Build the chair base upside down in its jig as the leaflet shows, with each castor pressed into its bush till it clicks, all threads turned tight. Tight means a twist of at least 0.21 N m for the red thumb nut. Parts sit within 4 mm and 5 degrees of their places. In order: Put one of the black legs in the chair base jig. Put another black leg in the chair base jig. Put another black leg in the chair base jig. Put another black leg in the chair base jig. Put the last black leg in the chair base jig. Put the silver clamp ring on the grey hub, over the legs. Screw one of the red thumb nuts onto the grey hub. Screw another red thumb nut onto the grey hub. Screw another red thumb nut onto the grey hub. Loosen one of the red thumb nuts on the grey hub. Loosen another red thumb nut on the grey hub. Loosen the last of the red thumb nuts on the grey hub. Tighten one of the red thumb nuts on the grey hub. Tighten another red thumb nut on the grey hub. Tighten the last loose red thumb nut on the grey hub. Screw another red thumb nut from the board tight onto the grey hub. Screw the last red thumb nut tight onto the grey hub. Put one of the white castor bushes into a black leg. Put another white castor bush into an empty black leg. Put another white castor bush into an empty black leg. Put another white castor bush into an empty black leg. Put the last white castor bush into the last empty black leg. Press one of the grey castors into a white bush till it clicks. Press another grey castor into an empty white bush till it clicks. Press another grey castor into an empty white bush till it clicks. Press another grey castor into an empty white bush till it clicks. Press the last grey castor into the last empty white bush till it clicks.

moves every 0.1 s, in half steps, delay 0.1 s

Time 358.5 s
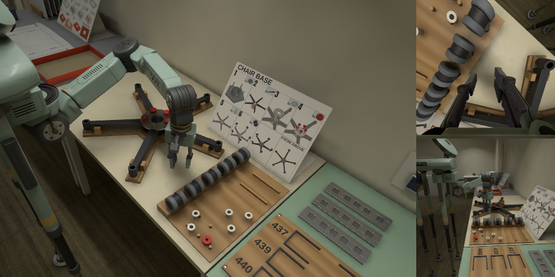C540 R485677427499600501401499515036e438623504

R550502375500438498500e566498390
R550502377500438498500
R550506373500438498500
R551518379500440498500
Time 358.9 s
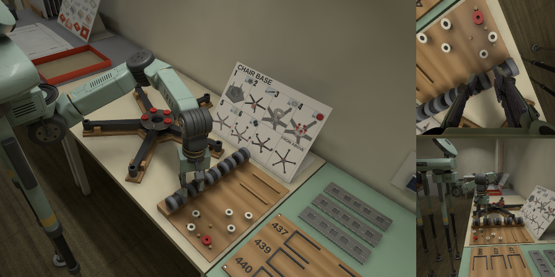C540 R495677401499600501404499472036e453623480

R545542388498446498500
R540562407498454498500
R527558440500468498500
R515538470500484496500
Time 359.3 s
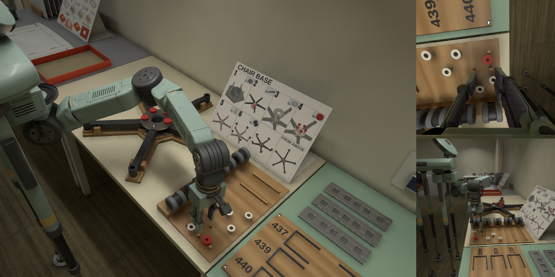C540 R504685378499600500421499438036e460626457

R507518491498494496500
hold
hold
R500500500500500500500
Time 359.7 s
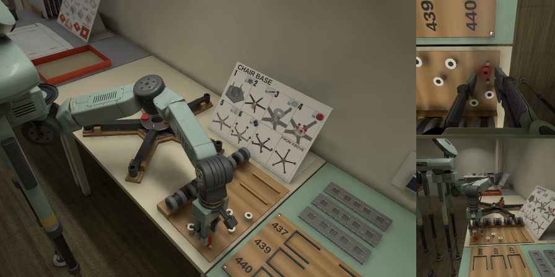C540 R506690375500600500426500432036e461629453

hold
hold
R500506500
R500516500
R500532502
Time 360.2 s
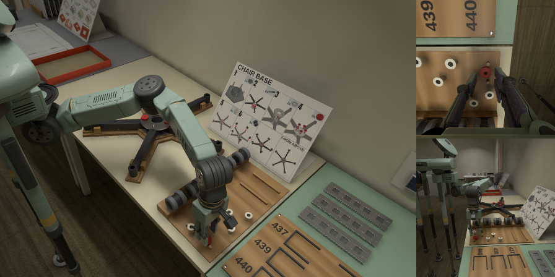C540 R506690374500600500426500432036e461629453

R500542502
R500538500
R500524498
R500512500
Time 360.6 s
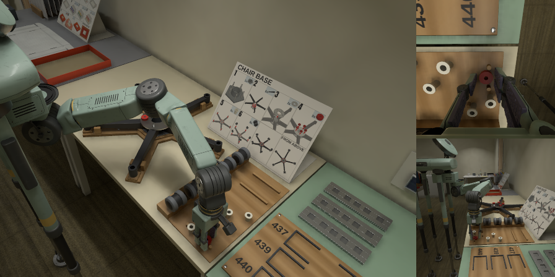C540 R506697375500600500426500432036e462632454

hold
hold
R500500500500500500489
hold
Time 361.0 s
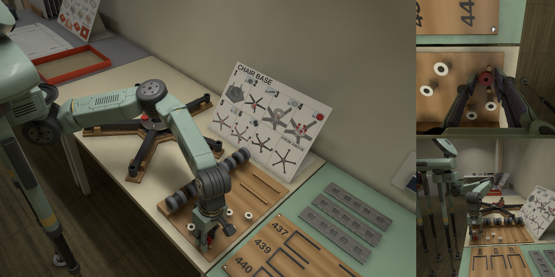C540 R506699375500600500426500432036e463633454

hold
hold
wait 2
R500490500500500500497
R500478500
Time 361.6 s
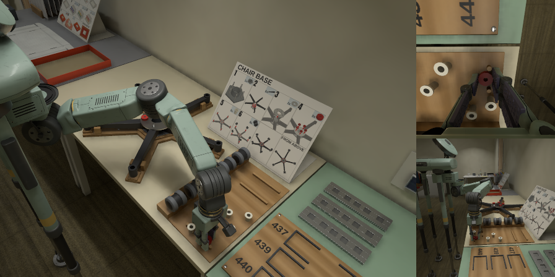C540 R506699375500600500426500432027e463633454

R496448504500496500500
R494424515500488500500
R484412538500470500500
R471416564500450500500e479464565
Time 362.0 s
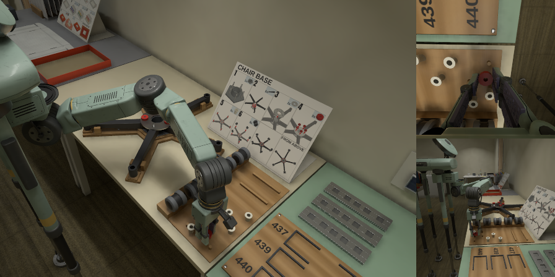C540 R505690376500600500429500430027e461628455

R460440591500430500500e477482595
R454468608500416502500e471498612
R449490621500406502500e457492620
R448498621500406502500e453506618
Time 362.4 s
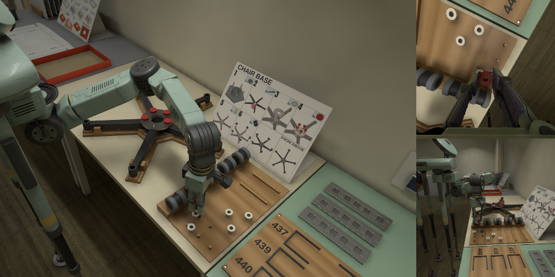C540 R498677393501600500467500406027e456623473

R448500621500406502500e443504615
R449504617500408502500e434498604
R448504623500404504500e428510605
R448502621500404502500e419508598
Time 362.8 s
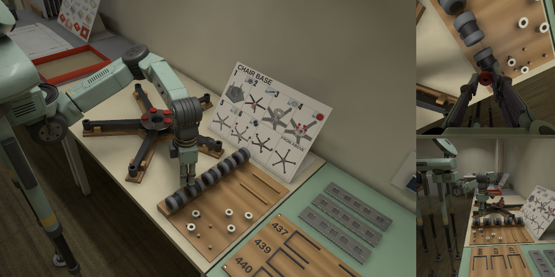C540 R487676417501600499532499405027e444623496

R447504619500406502500e406496589
R447506619500406502500
R447506619500406504500e398508576
R448506623500404504500e394520573
